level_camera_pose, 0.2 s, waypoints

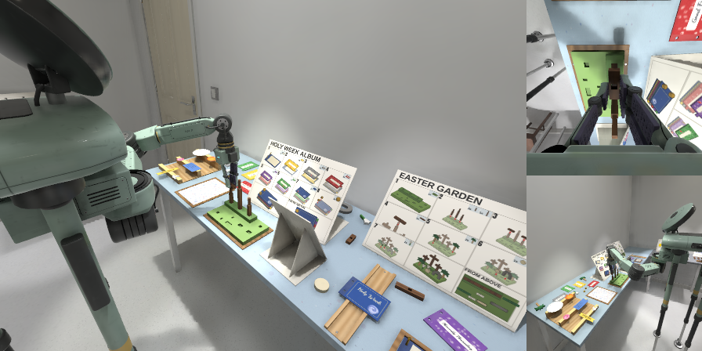R -122 501 897, 10 99 -10, 74 0 68, 16. Base. Camera 1439, 1 46 89, 100 -2 0
R470625474510599490574500568016 B500500500

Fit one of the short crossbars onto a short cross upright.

R470629474509599491574499567000 B500501500
